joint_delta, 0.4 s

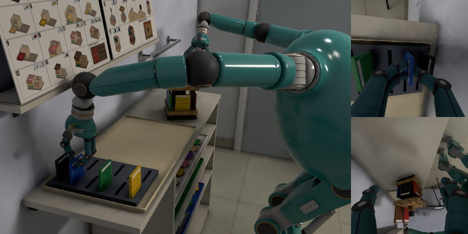R joints 101 59 -55 55 116 -96 -172, 619 -221 173, -14 55 -82, -97 -23 1, 126, tips 0 -75 146, 12 74 147, -12 74 147. L joints 102 93 -98 54 -64 64 -7, 540 660 86, 19 6 -98, 95 22 20, 6, tips 0 13 146, 12 -10 147, -12 -10 147. Torso joints 385. Base. Camera -140 1273 611, 46 -79 -40, -86 -51 3

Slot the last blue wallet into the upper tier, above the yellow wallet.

L522512508511487526507494t500485492i500511495m500511495 B500500500
